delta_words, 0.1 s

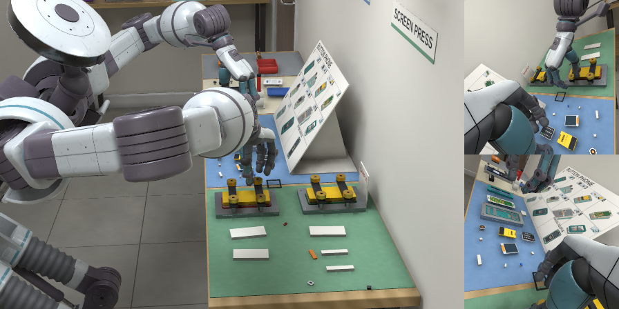R 53 776 1434, 3 100 4, 56 -5 82, 42, tips 23 20 155, 34 83 155, 9 83 154. L 0 675 1657, -1 100 0, -73 -1 68, 30, tips 22 -33 153, 34 -83 155, 9 -83 154. Camera 838, -1 45 89, 100 2 0

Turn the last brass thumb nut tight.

R right 11 away 9 tipaway 0 close 13t502514498i500500500m500501500 L right 1 away 1 tipaway 0 open 1t500500500i500499500m500500500
